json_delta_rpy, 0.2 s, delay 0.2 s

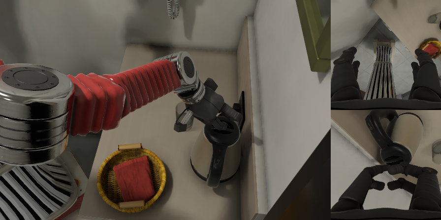R 568 -558 236, 46 -30 -84, -8 92 -37, 0, tips 1 1 147, 18 11 108, -18 11 108, -18 -11 108. L 470 -31 423, 0 0 -100, 0 -100 0, 126, tips 18 74 147, 18 -74 147, -18 -74 147, -18 74 147. Camera 181 -841 900, 36 49 -80, 80 -60 0

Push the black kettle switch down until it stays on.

{"right": {"position": {"x": -27.3, "y": -22.9, "z": -19.3}}}
